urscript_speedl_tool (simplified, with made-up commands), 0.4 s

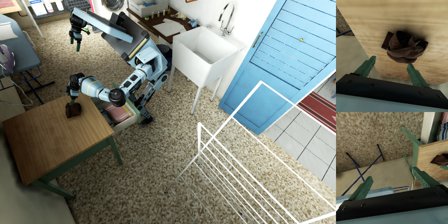R -673 844 1214, -32 91 -26, 63 0 -78, 110. L -624 997 789, -49 86 -18, 43 5 -90, 86. Base. Camera 1806, 8 81 59, 100 -10 0

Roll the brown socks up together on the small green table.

right: speedl(in_tool([0.000, 0.000, 0.000, 0.00, 0.00, 0.00]), a=5)
right: rq_move(0)
left: speedl(in_tool([0.020, 0.006, 0.049, 0.08, -0.04, -0.05]), a=5)
left: rq_move(55)
set_base([0.000, 0.000, 0.000])
